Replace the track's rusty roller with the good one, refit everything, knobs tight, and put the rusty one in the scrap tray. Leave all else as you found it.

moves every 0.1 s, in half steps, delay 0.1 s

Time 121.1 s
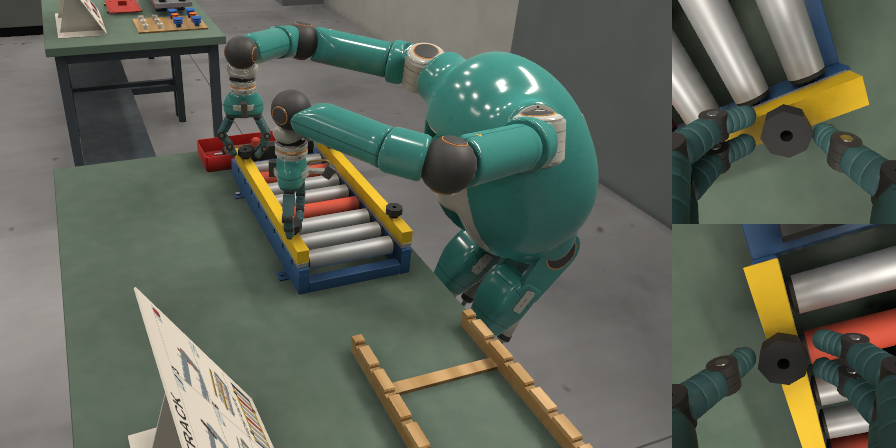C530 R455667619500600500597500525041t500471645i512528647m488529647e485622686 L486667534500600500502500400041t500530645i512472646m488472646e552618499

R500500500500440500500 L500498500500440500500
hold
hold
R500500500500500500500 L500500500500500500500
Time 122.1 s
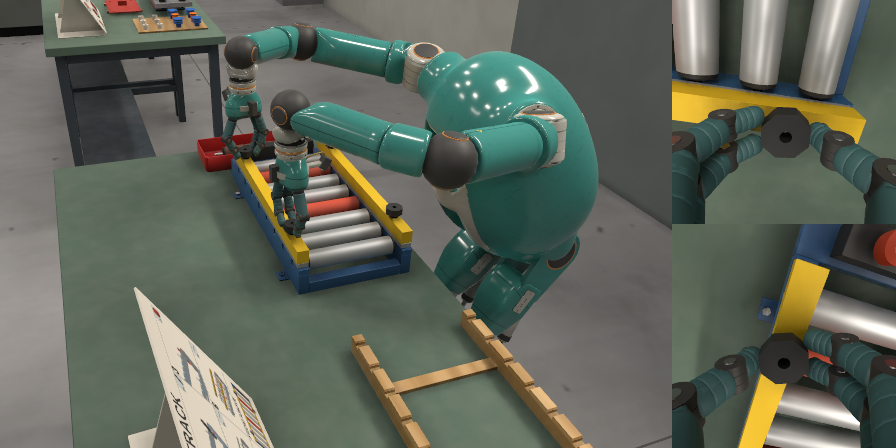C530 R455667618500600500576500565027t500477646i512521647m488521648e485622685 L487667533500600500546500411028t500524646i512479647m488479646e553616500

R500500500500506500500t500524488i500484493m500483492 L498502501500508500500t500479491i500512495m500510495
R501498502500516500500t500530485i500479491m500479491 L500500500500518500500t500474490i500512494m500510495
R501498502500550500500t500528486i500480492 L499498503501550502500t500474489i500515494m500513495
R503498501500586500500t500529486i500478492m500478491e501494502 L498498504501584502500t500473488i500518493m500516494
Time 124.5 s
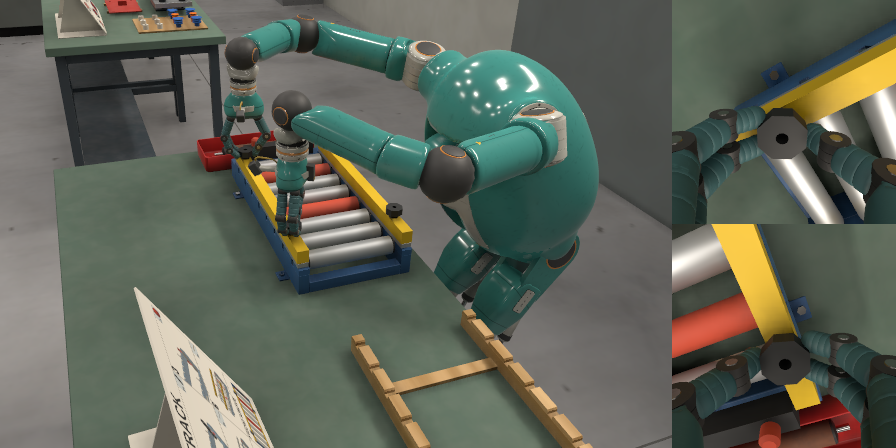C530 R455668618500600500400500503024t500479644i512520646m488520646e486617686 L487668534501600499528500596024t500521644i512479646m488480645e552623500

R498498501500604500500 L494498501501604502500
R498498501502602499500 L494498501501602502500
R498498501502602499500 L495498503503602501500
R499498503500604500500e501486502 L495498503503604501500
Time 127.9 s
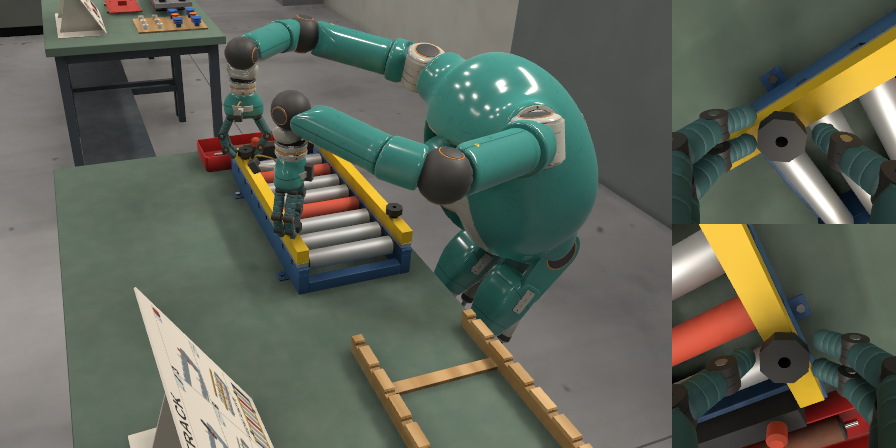C530 R455667619500600500400500492040t500470646i512528646m488528646e486617686 L487668534500600500516500599040t500529645i512472647m488472646e551623499

R500502500500398500500 L500500500500398500500
R500500500500398500500 L500500500499398498500
R500498500500398500500e499502498 L500498500499398498500
R500500500500396500500 L500500500500398500500
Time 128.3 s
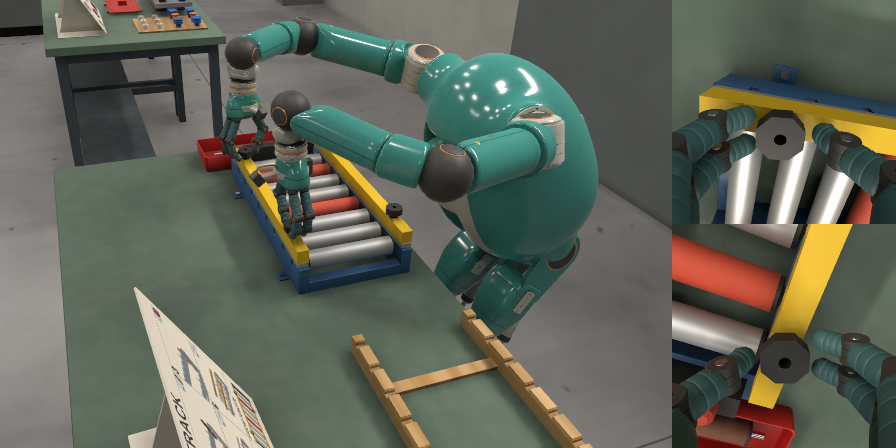C530 R455667619500600500434499425040t500470646i512528646m488528646e485619686 L486668534500600500443500582040t500529645i512472646m488472646e551622499

R500502500500396500500 L500500500498396501500
R500502500502398499500e500504500 L500502500500398500500
R500500500502398499500 L500500500500398500500
R500498500500396500500 L500500500499396498500
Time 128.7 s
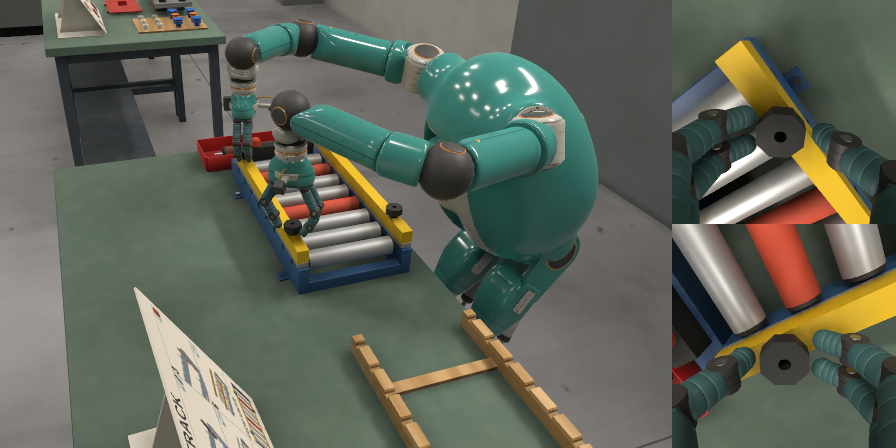C530 R455667619500600500516500401040t500470646i512528646m488528646e485620686 L486668534500600500400500509040t500529645i512472646m488472646e552621499

R500500500500398500500 L500500500499398498500
R500500500500398500500e499502498 L500500500498398501500
R500500500500398500500 L500500500498398501500
R500500500500396500500 L500500500500396500500
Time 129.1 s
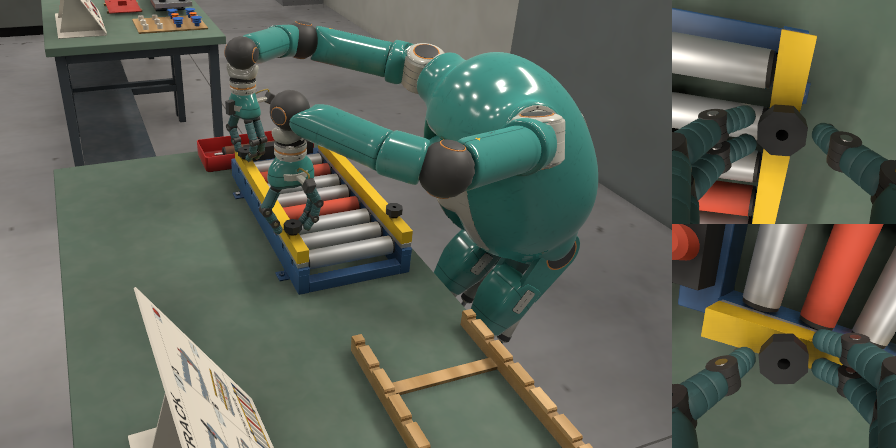C530 R455667619500600500574500433040t500470646i512528646m488528646e485621686 L486668534500600500417500445040t500529645i512472646m488472646e552620499

R500500500500398500500e499500498 L500500500500398500500e503488501
R500500500500398500500 L500500500500398500500
R500498500500396500500 L500498500500396500500
R500502500502396499500 L502502499500396500500
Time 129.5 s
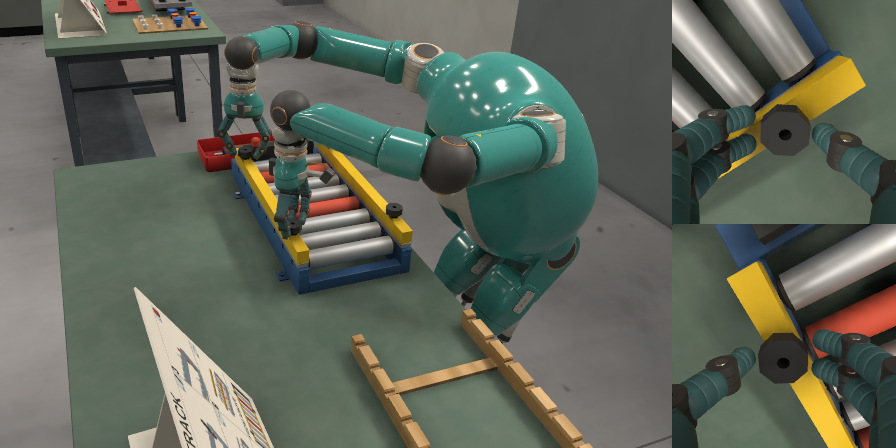C530 R455667619500600500600500504040t500470646i512528646m488528646e485621686 L486668534500600500479500402040t500529645i512472646m488472646e552618500

R499500498500404500500 L500500500500404500500
R500500500500440500500e500498500 L500500500500440500500
hold
R500500500
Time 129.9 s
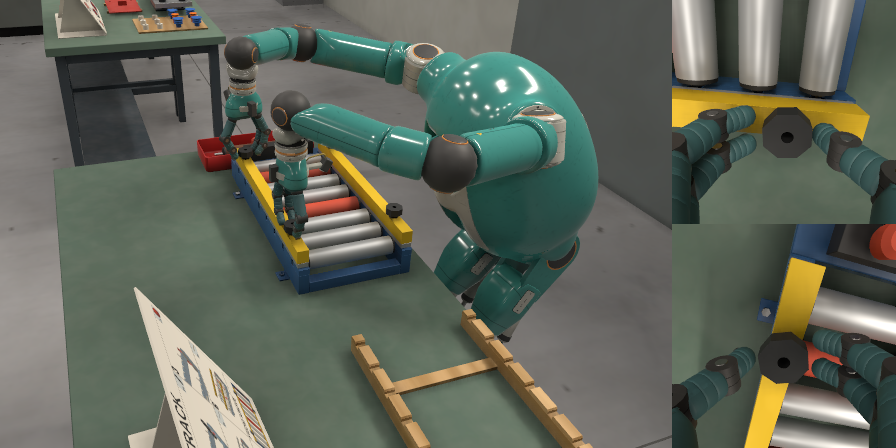C530 R455667619500600500576500565040t500470646i512528646m488528646e485622685 L486668534500600500544500410040t500529645i512472646m488472646e552618499

hold
Rt500504500i500496500m500497500 Lt500496500i500504500m500504500
Rt500512500i500488500m500489500 Lt500488500i500512500m500512500
R500500500500502500500t500512500m500489500 L500500500500502500500t500488500
R500500500500504500500t500505500i500493500m500493500 L500500500500504500500t500499499i500501500m500501500
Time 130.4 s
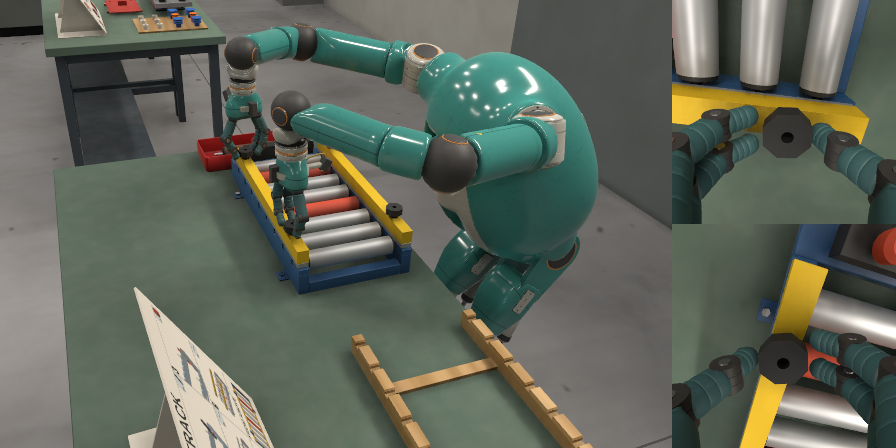C530 R455667619500600500576500565032t500475646i512524646m488524646e485622685 L487668534500600500543500410033t500526646i512476647m488476647e552618499

R500500500499504498500t500508496i500496498m500497498 L499500503500504500500t500492496i500504498m500502498
R500500500499506498500t500520490i500487494m500488495 L499500503500508500500t500479491i500513494m500511495
R500500500500516500500t500531484i500479490m500480491 L499500503500518500500t500469485i500521491m500520492
R501500502501550502500i500478491 L499498503500550500500
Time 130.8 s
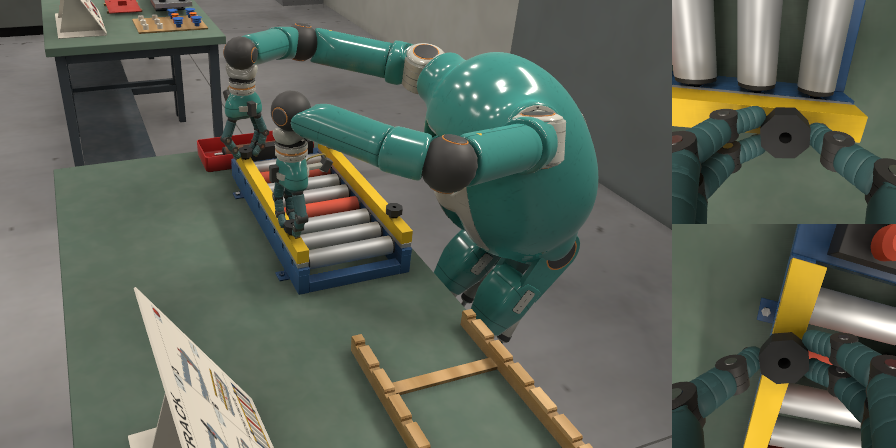C530 R454668618501600500579500561025t500478645i512521646m488520646e485623685 L487668533500600500539500408026t500523645i512480646m488481645e552618499

R503498501500584500500t500530485i500477491m500478491 L499498503500584500500t500469485i500522491m500520492
R503498501500600500500m500479492e502494503 L498498504500600500500
R503498501500604500500 L498496504503604501500
R503498501500604500500 L499496503503606501500
